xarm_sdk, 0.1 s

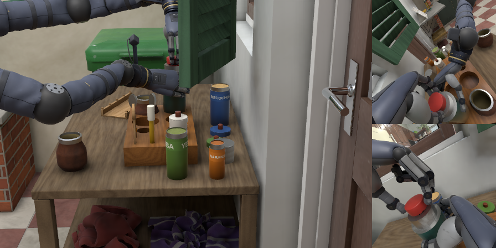R 656 241 881, 23 87 -44, 97 -26 0, 64, tips 15 7 125, 21 86 125, 5 86 125, -13 86 122, -27 82 109. L 655 239 959, -1 0 -100, -19 98 0, 39, tips 14 -16 124, 23 -70 126, 5 -70 125, -10 -43 56, -22 -42 51. Base. Camera 660 -1322 1321, 2 94 -35, 100 -3 -1
right.set_servo_cartesian([656.3, 241.1, 880.8, -179.8, -63.9, 74.8])
right.set_gripper_position(566)
right.move_thumb(15.0, 7.0, 124.7)
right.move_index(21.1, 85.8, 125.4)
right.move_middle(4.7, 86.1, 125.4)
right.move_ring(-12.8, 85.9, 121.8)
right.move_little(-27.4, 82.3, 108.7)
left.set_servo_cartesian([654.9, 238.6, 959.3, 180.0, -0.4, -168.9])
left.set_gripper_position(343)
left.move_thumb(14.1, -16.3, 124.3)
left.move_index(23.4, -70.4, 125.5)
left.move_middle(5.3, -69.7, 125.3)
left.move_ring(-10.2, -42.8, 55.8)
left.move_little(-21.9, -42.1, 50.7)
base.move(0.0, 0.0, 0.0)

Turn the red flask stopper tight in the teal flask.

right.set_servo_cartesian([656.6, 241.1, 880.5, -179.5, -63.9, 74.7])
right.set_gripper_position(433)
right.move_thumb(16.2, 36.0, 120.8)
right.move_index(20.0, 70.5, 124.4)
right.move_middle(5.1, 77.0, 124.4)
right.move_ring(-13.0, 81.9, 121.7)
right.move_little(-27.3, 82.1, 108.7)
left.set_servo_cartesian([655.1, 239.3, 959.6, 179.7, -0.2, -168.6])
left.set_gripper_position(414)
left.move_thumb(14.6, -11.3, 124.3)
left.move_index(23.4, -77.5, 125.5)
left.move_middle(5.3, -76.7, 125.3)
left.move_ring(-10.3, -42.5, 56.7)
left.move_little(-21.5, -42.1, 50.6)
base.move(0.1, 0.0, 0.0)
